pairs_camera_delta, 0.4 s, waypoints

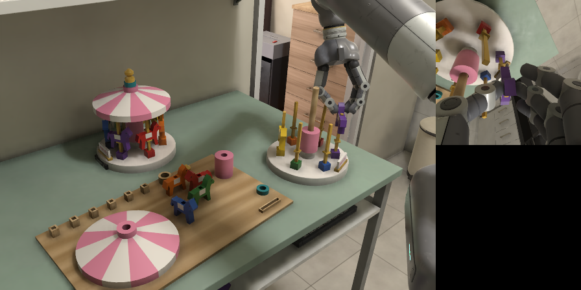R 330 -108 1117, 14 97 20, 99 -12 -10, 11, tips 0 -18 176, 30 25 178, 0 17 180, -30 25 178. Base. Camera 635, 1 -87 -50

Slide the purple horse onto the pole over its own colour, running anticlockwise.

position x=-1 y=+42 z=+25 rotation rx=+0.2 ry=+0.0 rz=-0.1 grip=-11 thumb thumb_x=+0 thumb_y=+6 thumb_z=-2 index index_x=+0 index_y=+0 index_z=+0 middle middle_x=+0 middle_y=-9 middle_z=-3 ring ring_x=+0 ring_y=+1 ring_z=+0 | base forward=+0 left=+0 turn_left=+0.0
